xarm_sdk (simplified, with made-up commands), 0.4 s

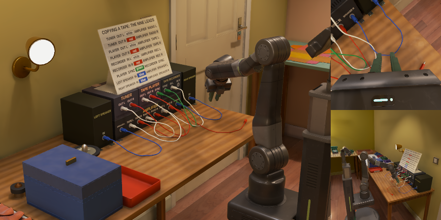R 470 -228 921, 41 -30 -86, -59 -81 0, 21. Base. Camera -775 1728 1738, 58 -74 -35, -79 -62 -1
arm.set_servo_cartesian([469.5, -227.6, 921.2, -179.7, -30.6, -36.1])
arm.set_gripper_position(165)
base.move(0.0, 0.0, 0.0)

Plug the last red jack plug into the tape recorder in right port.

arm.set_servo_cartesian([387.6, -271.1, 881.0, -179.8, -30.1, -53.1])
base.move(-0.1, 0.0, 0.0)
